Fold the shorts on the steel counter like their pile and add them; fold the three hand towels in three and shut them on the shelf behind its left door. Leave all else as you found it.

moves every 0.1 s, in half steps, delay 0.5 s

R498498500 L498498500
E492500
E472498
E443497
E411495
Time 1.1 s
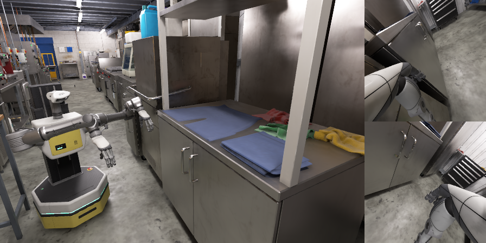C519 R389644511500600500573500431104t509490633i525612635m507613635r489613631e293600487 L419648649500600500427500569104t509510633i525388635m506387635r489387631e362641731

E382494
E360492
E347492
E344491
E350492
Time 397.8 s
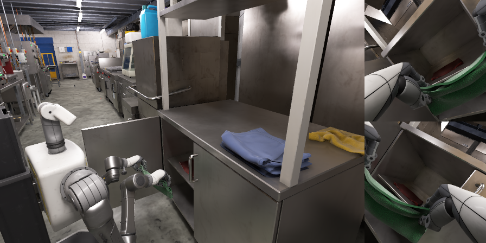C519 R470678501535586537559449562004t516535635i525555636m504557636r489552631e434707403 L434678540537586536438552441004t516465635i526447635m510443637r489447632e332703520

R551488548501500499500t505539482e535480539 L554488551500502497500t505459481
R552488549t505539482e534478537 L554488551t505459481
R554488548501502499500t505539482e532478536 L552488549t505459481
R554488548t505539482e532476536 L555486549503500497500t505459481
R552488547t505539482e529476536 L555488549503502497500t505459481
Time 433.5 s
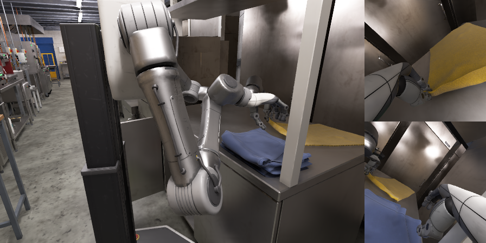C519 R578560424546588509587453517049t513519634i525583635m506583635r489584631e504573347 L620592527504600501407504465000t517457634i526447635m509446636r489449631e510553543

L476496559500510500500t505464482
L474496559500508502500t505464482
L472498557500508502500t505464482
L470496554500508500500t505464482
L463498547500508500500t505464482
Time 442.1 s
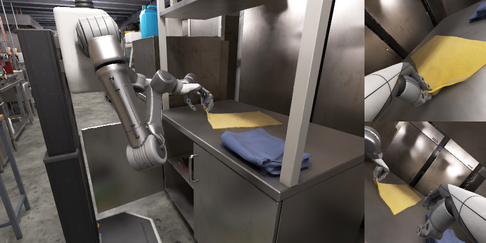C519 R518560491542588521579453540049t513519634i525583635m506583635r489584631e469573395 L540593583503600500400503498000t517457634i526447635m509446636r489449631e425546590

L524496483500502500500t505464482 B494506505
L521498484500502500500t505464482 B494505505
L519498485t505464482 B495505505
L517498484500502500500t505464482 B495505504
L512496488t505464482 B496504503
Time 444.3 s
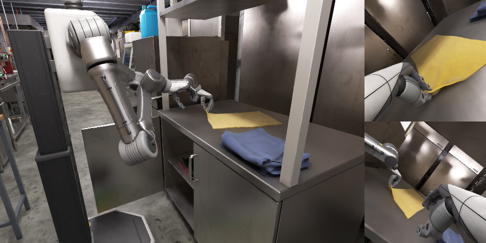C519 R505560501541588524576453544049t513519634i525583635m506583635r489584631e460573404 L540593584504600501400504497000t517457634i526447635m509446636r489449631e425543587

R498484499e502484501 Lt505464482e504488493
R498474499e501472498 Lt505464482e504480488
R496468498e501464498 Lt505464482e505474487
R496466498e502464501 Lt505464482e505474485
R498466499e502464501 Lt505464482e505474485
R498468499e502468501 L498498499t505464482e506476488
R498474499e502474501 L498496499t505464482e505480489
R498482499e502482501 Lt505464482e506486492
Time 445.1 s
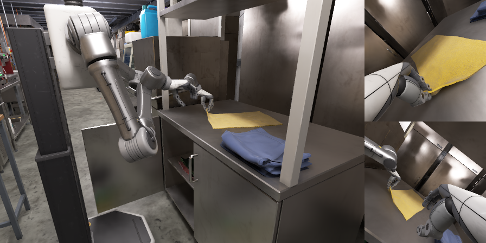C519 R505556501541588524576453544049t513519634i525583635m506583635r489584631e461570404 L540593584503600500400503497000t517457634i526447635m509446636r489449631e425541586

Lt505464482
Lt505464482
Lt505464482
Lt505464482
Lt505464482
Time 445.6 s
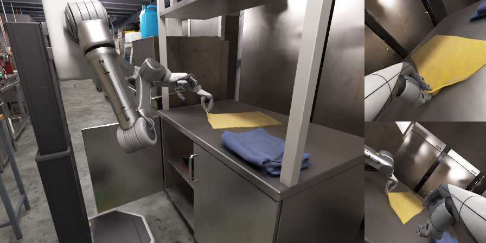C519 R505548501541588523576453544049t513519634i525583635m506583635r489584631e460562404 L540593584503600500400503497000t517457634i526447635m509446636r489449631e425535583

R502500501 Lt505464482
R522520514496504507500 Lt505464482
R546540528492508516500 Lt505464482
R559550534491510518500 Lt505464482
R561552535491510518500e533492546 Lt505464482
R558550536491510518500e535490547 Lt505464482
R557550533493510519500e534488548 Lt505464482
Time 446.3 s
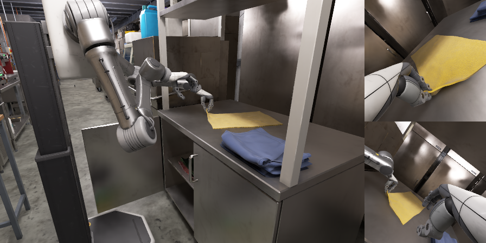C519 R505548501541588524576453544049t513519634i525583635m506583635r489584631e460561404 L540593584504600501400504497000t517457634i526447635m509446636r489449631e425534583

R557550533493510519500 Lt505464482
R557550533492510516500 Lt505464482
R551556532493510514500 Lt505464482
R546562532495510513500 Lt505464482
R542566532496512512500 Lt505464482
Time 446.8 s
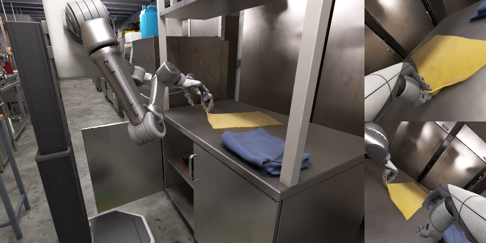C519 R520561510527595513586470540049t513519634i525583635m506583635r489584631e468560415 L540593584504600501400504497000t517457634i526447635m509446636r489449631e425534583

R540566532497512510500e517486547 Lt505464482
R540566532497512510500e536474540 Lt505464482
R537562530497512510500e538472540 Lt505464482
R525536517500508504500e522482527 Lt505464482
R507510504 Lt505464482
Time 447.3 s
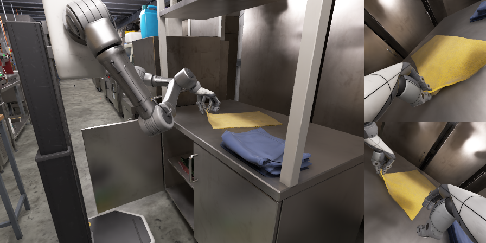C519 R534577519512599504593487533049t513519634i525583635m506583635r489584631e473557429 L540593584504600501400504497000t517457634i526447635m509446636r489449631e425534583

Lt505464482
Lt505464482
R498498499500500500500 Lt505464482
Lt505464482
Lt505464482
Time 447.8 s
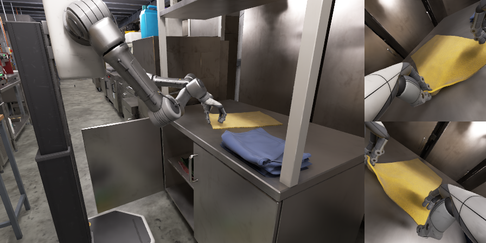C519 R544593526503600500597497524049t513519634i525583635m506583635r489584631e480552439 L540593584503600500400503497000t517457634i526447635m509446636r489449631e425534583

Lt505464482
Lt505464482
R497500496 Lt505464482
R499506497 Lt505464482
R500512500 Lt505464482
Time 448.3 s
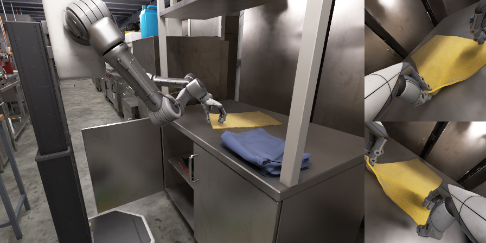C519 R543593526503600501597496524049t513519634i525583635m506583635r489584631e480552439 L540593584504600501400504497000t517457634i526447635m509446636r489449631e425534583

R500514500e505494503 Lt505464482
R498514499e512492499 Lt505464482
R498514499e514492498 Lt505464482
R498514499e513492500 Lt505464482
R499506497 Lt505464482
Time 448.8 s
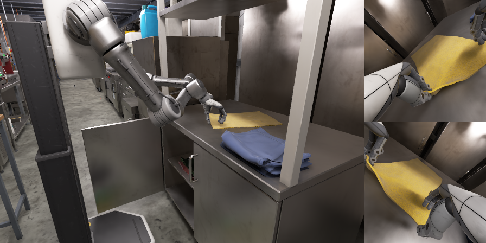C519 R543594526503600501597496524049t513519634i525583635m506583635r489584631e480552439 L540593584504600501400504497000t517457634i526447635m509446636r489449631e425534583

Lt505464482
R498498499 Lt505464482
Lt505464482
Lt505464482
R499500497 Lt505464482
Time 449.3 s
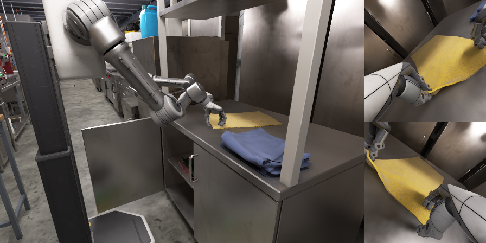C519 R544598527503600501597497524049t513519634i525583635m506583635r489584631e482551438 L540593584504600501400504497000t517457634i526447635m509446636r489449631e425534583

R499502497 Lt505464482
R498504499 Lt505464482
R498504499 Lt505464482
R498504499i500500501m500500501 Lt505464482
Lt505464482
L498498499t505464482
R499504497499500502500i501501500 Lt505464482
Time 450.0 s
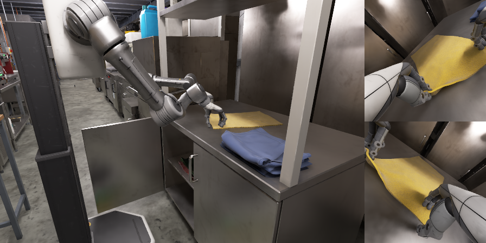C519 R544599526504600501597496524049t513519634i525583635m506583635r489584631e482551438 L540593584504600500400504497000t517457634i526447635m509446636r489449631e425534583

Rm501500500 Lt505464482
Lt505464482
Lt505464482
Lt505464482
Rt500502500i500498500m500498500r500498500 Lt505464482
Rt501504500i500495500m500495500r500495500 Lt505464482
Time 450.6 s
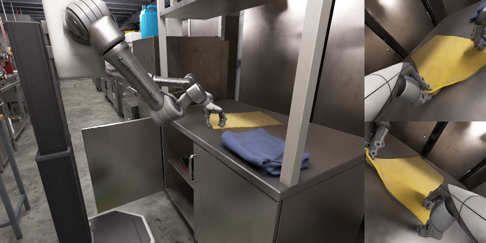C519 R544599526504600501597496524048t513519634i525582636m506583635r489584631e482551438 L540593584504600501400504497000t517457634i526447635m509446636r489449631e425534583

Rr500495500 Lt505464482
Rt501504500i500495500m500495500r500495500 Lt505464482
Rt501503500i500495500m500496500r500495500 Lt505464482
Rt500503500i500495500m500496500r500495500 Lt505464482
Rt500503500i500495500m500496500r500495500 Lt505464482
Rt500503500i500495500m500496500r500495500 Lt505464482
Rt501503500i500495500m500496500r500495500 Lt505464482
Rt501504500i500495500m500496500r500495500 Lt505464482
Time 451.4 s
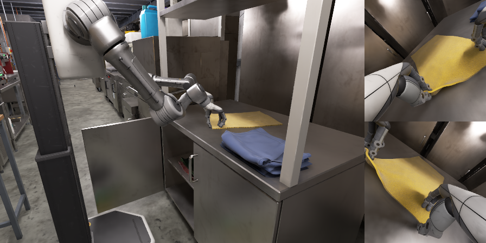C519 R544599527504600501597496524038t514523634i525577635m507577635r489577631e482551438 L540593584504600500400504497000t517457634i526447635m509446636r489449631e425534583

Ri500495500m500496500r500495500 Lt505464482
R497502496t501503500i500495500m500496500r500495500 Lt505464482
Rt501503501i500495500m500496501r500495500 Lt505464482
R496504498t501504501i500495500m500496501r500494500 Lt505464482
Rt501504500i500494500m500495500r500494500 Lt505464482
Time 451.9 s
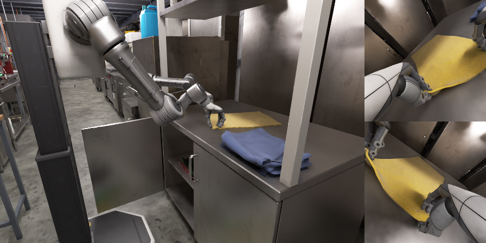C519 R544599527504600501597496524028t515527634i525570635m507571635r489569631e482551438 L540593584504600501400504497000t517457634i526447635m509446636r489449631e425534583

Rt501506500i500494500m500494500r500494500 Lt505464482
R497504496t501506500i500494500m499495500r500494500 Lt505464482
Rt501505500i500494500m499495500r500494500 Lt505464482
Rt501507499i500494499m500494499 Lt505464482
R497504496t501508499i499494498m500494499 Lt505464482
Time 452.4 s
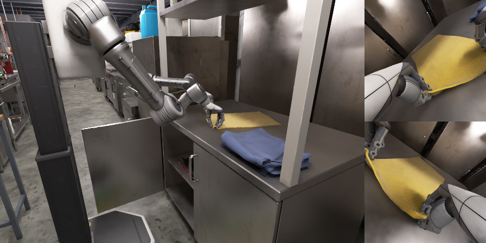C519 R544599527504600501597496524015t516533635i525563636m507565635r489560632e482551438 L540593584504600501400504497000t517457634i526447635m509446636r489449631e425534583

Rt501504499i499497499m500498499 Lt505464482
Rt502518494i497490496m499494497 Lt505464482
Rt504531487i495483493m499490495 Lt505464482
R497502496t505538482i494478490m499488494 Lt505464482
Rt505537482i493481491 Lt505464482
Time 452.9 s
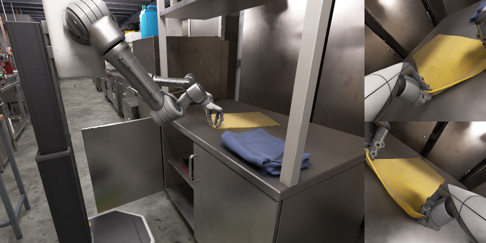C519 R544599527503600501597496524004t516537635i526555636m507559636r489552632e482551438 L540593584504600500400504497000t517457634i526447635m509446636r489449631e425534583

R499504497t505537482m499488494 Lt505464482
Rt505537482i493481490 Lt505464482
Rt505537482m500488494 Lt505464482
Rt505537483 Lt505464482
Rt505536483 Lt505464482
Rt505536483 Lt505464482
